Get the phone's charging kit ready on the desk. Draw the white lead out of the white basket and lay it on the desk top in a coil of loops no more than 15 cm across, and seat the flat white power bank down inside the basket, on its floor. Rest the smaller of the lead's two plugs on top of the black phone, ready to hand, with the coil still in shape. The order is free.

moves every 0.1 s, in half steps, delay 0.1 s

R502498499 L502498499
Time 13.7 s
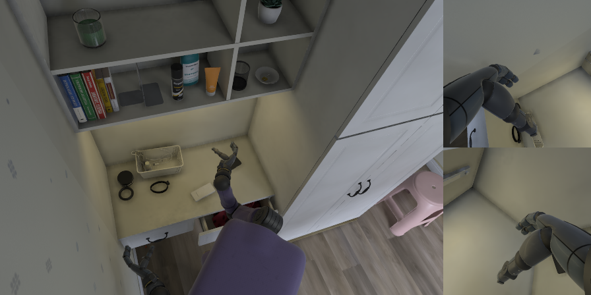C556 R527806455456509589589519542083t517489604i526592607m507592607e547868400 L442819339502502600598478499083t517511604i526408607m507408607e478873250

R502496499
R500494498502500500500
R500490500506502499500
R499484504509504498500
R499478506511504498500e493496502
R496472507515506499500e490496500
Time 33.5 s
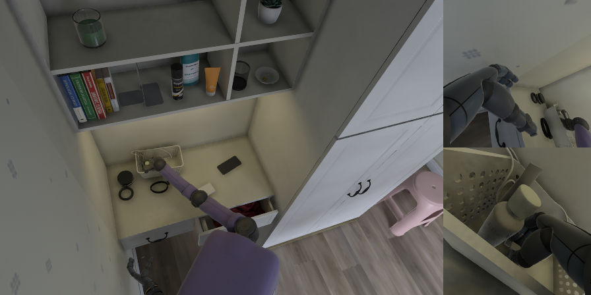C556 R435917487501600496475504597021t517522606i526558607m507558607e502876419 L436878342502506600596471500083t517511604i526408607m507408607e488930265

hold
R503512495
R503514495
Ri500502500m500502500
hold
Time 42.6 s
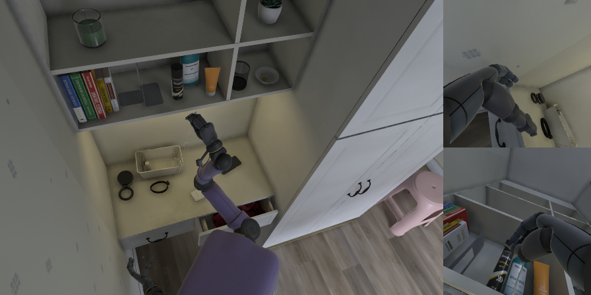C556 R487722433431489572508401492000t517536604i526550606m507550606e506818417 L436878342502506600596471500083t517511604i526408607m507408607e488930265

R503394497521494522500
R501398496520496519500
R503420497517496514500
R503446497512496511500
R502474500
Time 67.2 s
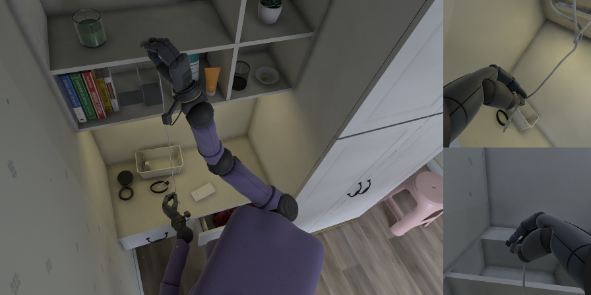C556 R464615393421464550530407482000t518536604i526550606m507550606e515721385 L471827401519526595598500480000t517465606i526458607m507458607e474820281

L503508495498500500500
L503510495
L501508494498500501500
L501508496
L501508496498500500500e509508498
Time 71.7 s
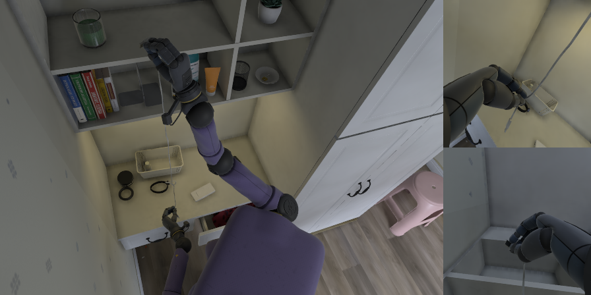C556 R464615393421464550530407482000t518536604i526550606m507550606e515721385 L469851394520541589598500478000t517465606i526458607m507458607e477825276

L501510494498500501500
L501508496
L501508496498502500500
L501508494498502500500
L501508494498500501500
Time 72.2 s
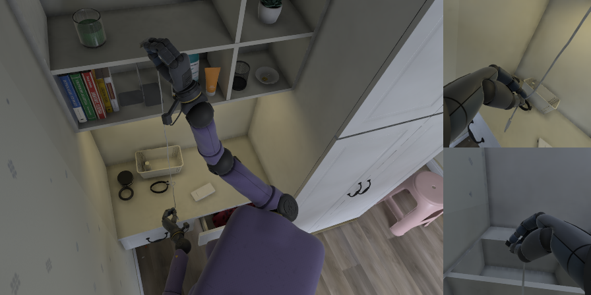C556 R464615393421464550530407482000t518536604i526550606m507550606e515721385 L469854393521543588597500477000t517465606i526458607m507458607e477826275

L501510494498500501500
L501510496e495496503
L501508496498500501500e493496502
L499506496498500501500
L501508494
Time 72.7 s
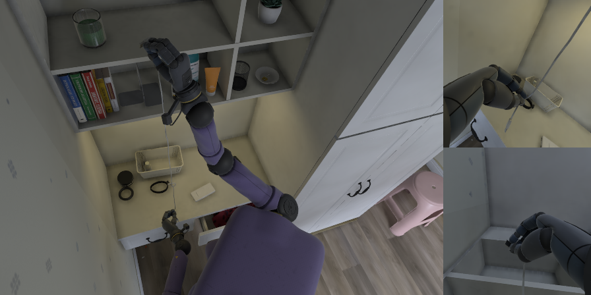C556 R464615393421465550530407482000t518536604i526550606m507550606e515721385 L469857392520545587597501477000t517465606i526458607m507458607e477826275

L501508494498502500500
L501508494
L501508496498500501500
hold
hold
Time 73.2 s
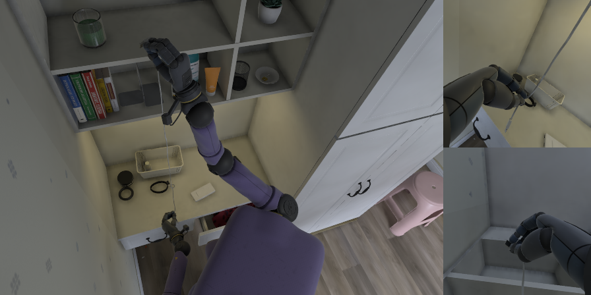C556 R464615393421464550530407482000t518536604i526550606m507550606e515721385 L469859391520547586597501477000t517465606i526458607m507458607e477826275

hold
hold
hold
hold
hold
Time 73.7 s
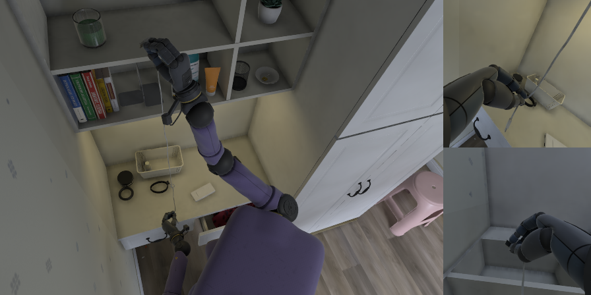C556 R464615393421464550530407482000t518536604i526550606m507550606e515721385 L469859391520547586597501477000t517465606i526458607m507458607e477826275

hold
hold
hold
hold
hold
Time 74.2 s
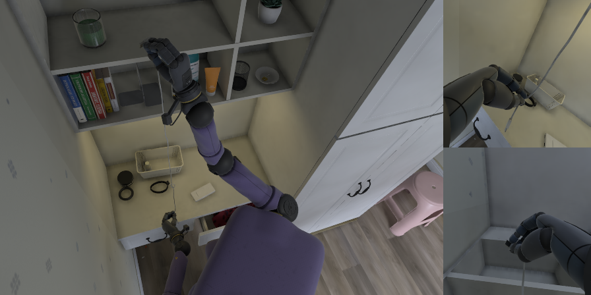C556 R464615393421464550530407482000t518536604i526550606m507550606e515721385 L469859391520547586597501477000t517465606i526458607m507458607e477826275

L501498496
L501502496498500500500
L501508496
L501508496
L501508494498500501500
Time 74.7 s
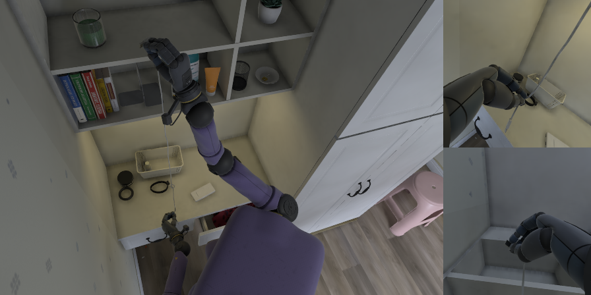C556 R464615393421464550530407482000t518536604i526550606m507550606e515721385 L469861391521547586597500477000t517465606i526458607m507458607e478827275

L501508494
L501510496498502501500
L501508496498502500500
L501508496498500500500
L501508496498500501500
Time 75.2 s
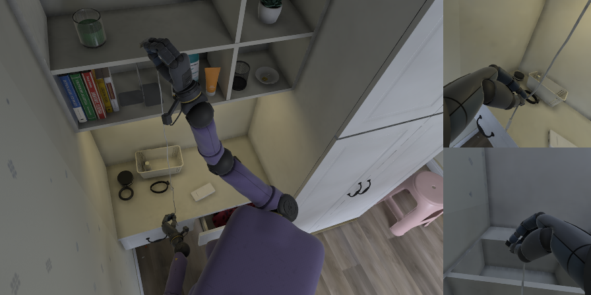C556 R464615393421464550530407482000t518536604i526550606m507550606e515721385 L469864390521549584597500476000t517465606i526458607m507458607e478827275

L501508496
L501508494498500500500
L501508494498500500500
L499508496498500501500
L501508496498500501500
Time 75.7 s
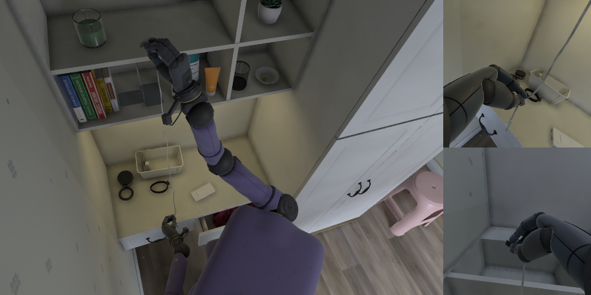C556 R464615393421464550530407482000t518536604i526550606m507550606e515721385 L469867389521551583597500476000t517465606i526458607m507458607e479827275

L501508496
L501508494498502500500
L501508494e495494503
L501508496498500501500
L501508496498500501500
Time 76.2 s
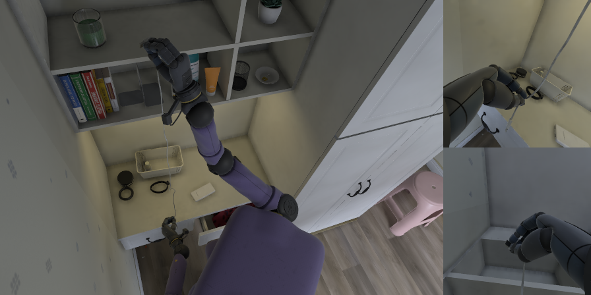C556 R464615393421464550530407482000t518536604i526550606m507550606e515721385 L468870389521553582597500475000t517465606i526458607m507458607e479827275

L503508497
L501508496498500500500
L501508496498500501500
L501510494498500501500
L501510494498500500500
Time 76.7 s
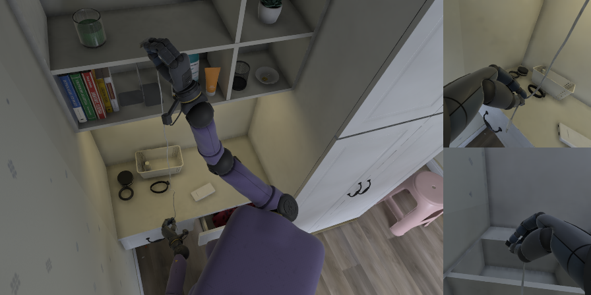C556 R464615393421464550530407482000t518536604i526550606m507550606e515721385 L468873388521555581597500475000t517465606i526458607m507458607e480827275

L501508496498500500500
L501506496498500501500
L501504496
hold
hold
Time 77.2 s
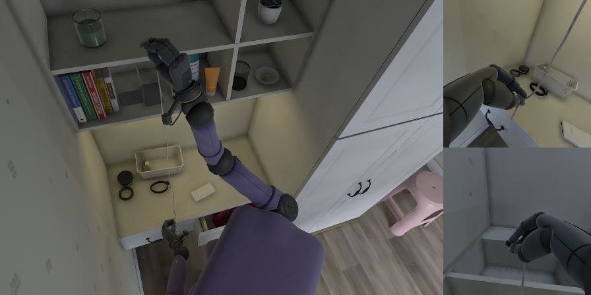C556 R464615393421464550530407482000t518536604i526550606m507550606e515721385 L468875387521556580597500475000t517465606i526458607m507458607e480828276

hold
hold
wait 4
L502500499
L503504497
L503508497498502500500
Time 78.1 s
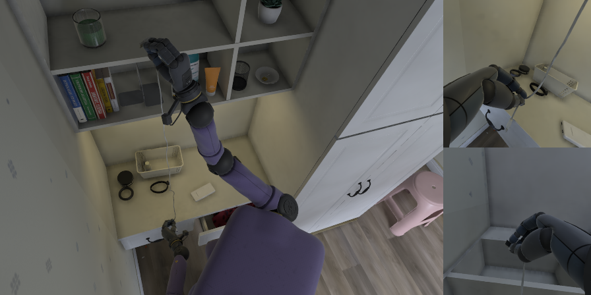C556 R464615393421464550530407482000t518536604i526550606m507550606e515721385 L468876387521556580597500475000t517465606i526458607m507458607e481828276

L501510496
L500508498
L501510496
L501508496
L501508496
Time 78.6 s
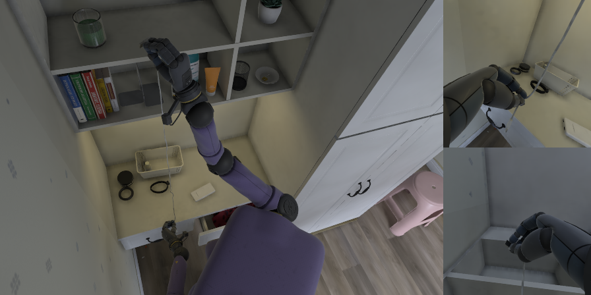C556 R464615393421464550530407482000t518536604i526550606m507550606e515721385 L468879387522557580597500474000t517465606i526458607m507458607e482828276

L501506496498500501500
L500504498
L500502498
hold
hold
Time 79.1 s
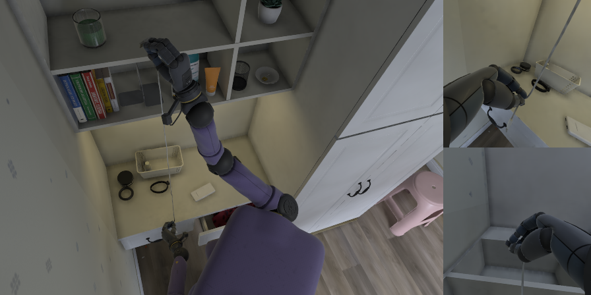C556 R464615393421464550530407482000t518536604i526549606m507550606e515722385 L468881386521558579597500474000t517465606i526458607m507458607e483829277

hold
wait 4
Lt501487495i500507495m500503497
Lt501503499i500492499m500493500
Lt500517499i500481500m500482500
Lt500520499i500477500m500481500
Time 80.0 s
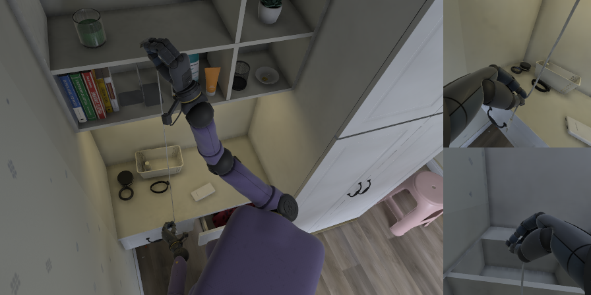C556 R464615393421464550530407482000t518536604i526550606m507550606e515721385 L468881386521558579597500474000t517465606i526454607m507454607e483829277

Lt500519500i500483500m500487500
Lt500510500m500491499
hold
Lm500498500
hold
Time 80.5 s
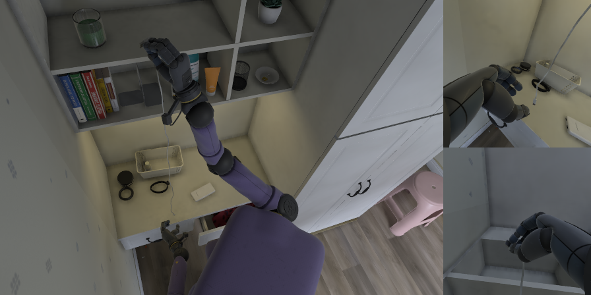C556 R464615393421464550530407482000t518536604i526550606m507550606e515721385 L468881386521558579597500474035t517485606i526434607m507434607e483829277

hold
hold
hold
hold
hold
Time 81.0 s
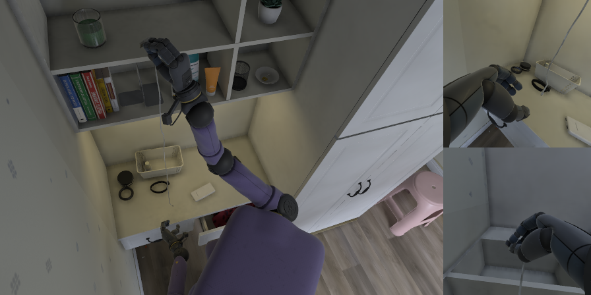C556 R464615393421464550530407482000t518536604i526550606m507550606e515721385 L468881386521558579597500474036t517485606i526434607m507434607e483829277

hold
hold
hold
hold
hold
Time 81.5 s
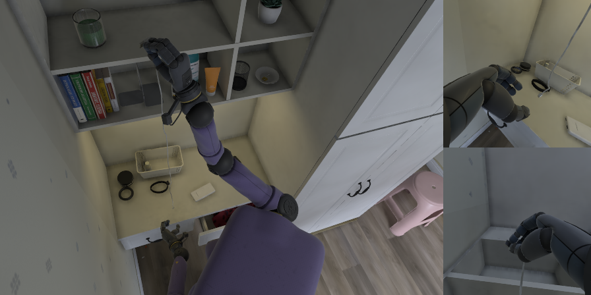C556 R464615393421464550530407482000t518536604i526550606m507550606e515721385 L468881386521558579597500474036t517485606i526434607m507434607e483829277

hold
hold
hold
hold
hold
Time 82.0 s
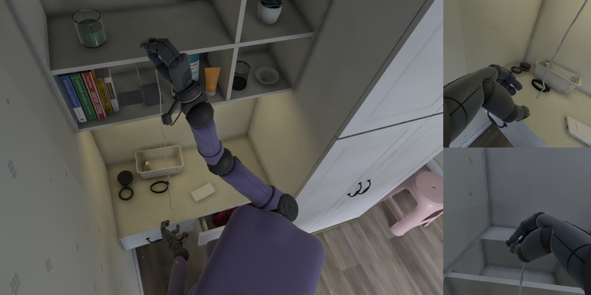C556 R464615393421464550530407482000t518536604i526550606m507550606e515721385 L468881386521558579597500474036t517485606i526434607m507434607e483829277

hold
hold
hold
hold
hold
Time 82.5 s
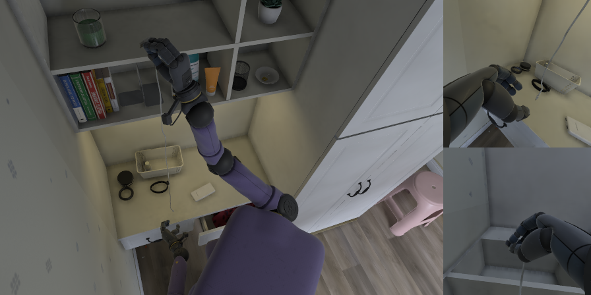C556 R464615393421464550530407482000t518536604i526550606m507550606e515721385 L468881386521558579597500474036t517485606i526434607m507434607e483829277

hold
hold
hold
hold
hold
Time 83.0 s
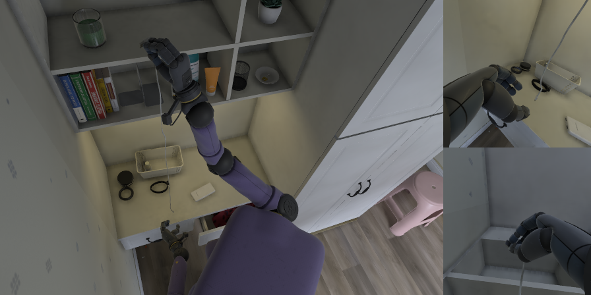C556 R464615393421464550530407482000t518536604i526550606m507550606e515721385 L468881386521558579597500474036t517485606i526434607m507434607e483829277

hold
hold
hold
hold
hold
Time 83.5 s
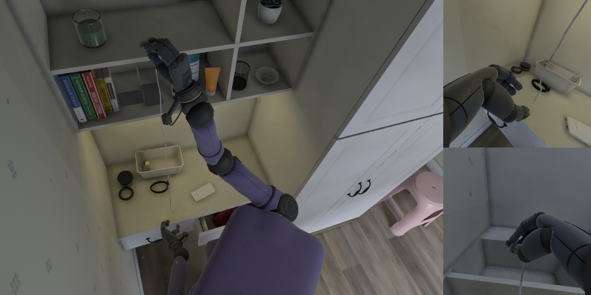C556 R464615393421464550530407482000t518536604i526550606m507550606e515721385 L468881386521558579597500474036t517485606i526434607m507434607e483829277

hold
hold
hold
hold
hold
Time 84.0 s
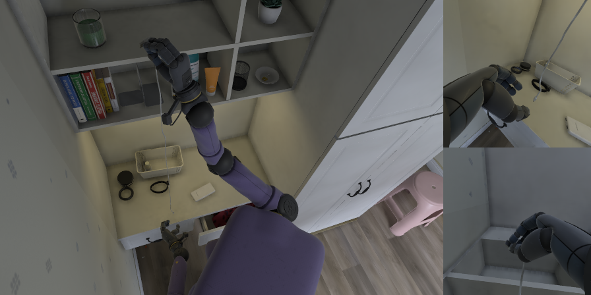C556 R464615393421464550530407482000t518536604i526550606m507550606e515721385 L468881386521558579597500474036t517485606i526434607m507434607e483829277

hold
hold
hold
hold
hold
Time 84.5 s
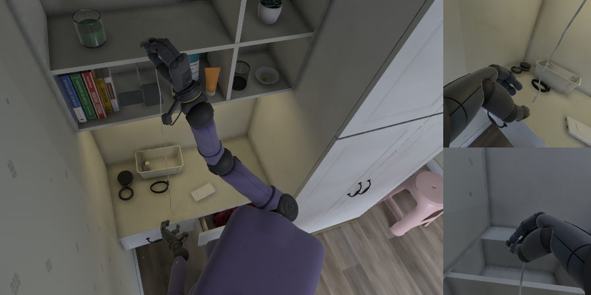C556 R464615393421464550530407482000t518536604i526550606m507550606e515721385 L468881386521558579597500474036t517485606i526434607m507434607e483829277

hold
hold
hold
hold
hold
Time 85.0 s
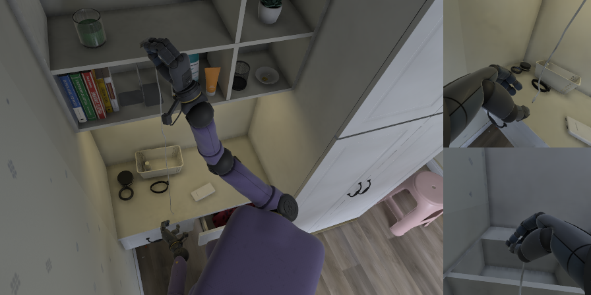C556 R464615393421464550530407482000t518536604i526550606m507550606e515721385 L468881386521558579597500474036t517485606i526434607m507434607e483829277

hold
hold
hold
R499502504500500498500 L501484480
R493508511e503506515 L498470456e463500450
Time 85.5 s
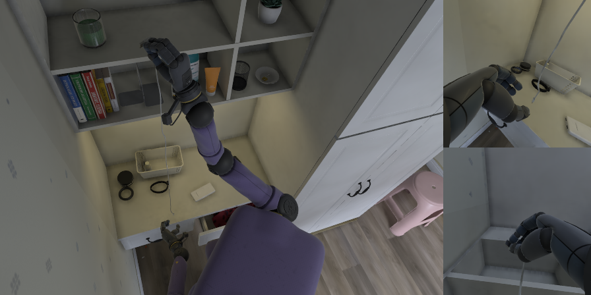C556 R464615393421465550530407482000t518536604i526550606m507550606e515722386 L468880386521558579597500474036t517485606i526434607m507434607e482829275

R485514519499498498500e504508524 L498456434e450494426
R482516524497498495500 L498444423502498499500e451492416
R481518526 L499434430511492498500e472500419
R481518526499498496500 L502428443519484498500e499510430
R483518529499498496500 L503422453525480500500e514514444
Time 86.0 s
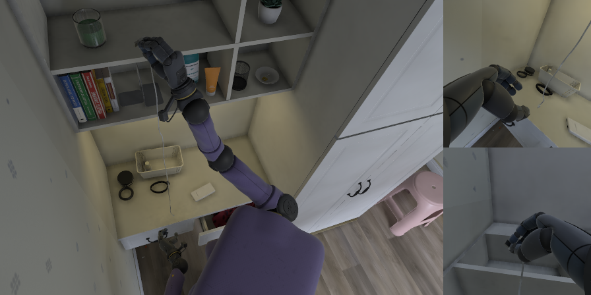C556 R459620399419468549527405483000t518536604i526550606m507550606e516724391 L467867369518554582598500478036t517485606i526434607m507434607e473829254

R483518529497498495500 L502420459525478498500e518514453
R481518528 L501418463525476498500e520514462
R481518528497498497500 L501418463527476498500
R481518528497498495500 L501418463527478498500e543522469
R481520526 L501422463525478500500
